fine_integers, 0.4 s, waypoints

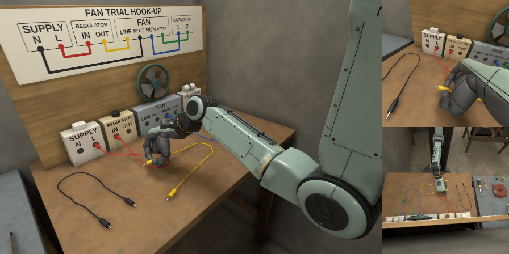R 510 149 40, -4 42 -91, 100 8 0, 0, tips 23 41 128, 25 67 130, 8 54 76, -14 52 67. Base. Camera -18 317 465, 75 -46 -48, -54 -84 -4
51020,14877,3966,-18981,-20485,-4106,15,2259,4121,12802,2518,6677,13038,835,5415,7565,-1419,5185,6727,0,0,0

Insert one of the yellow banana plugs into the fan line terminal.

54251,12999,4548,-22161,-17602,-4924,0,2448,5031,12412,2635,5877,12643,838,5454,7516,-1423,5193,6730,-2,0,-1
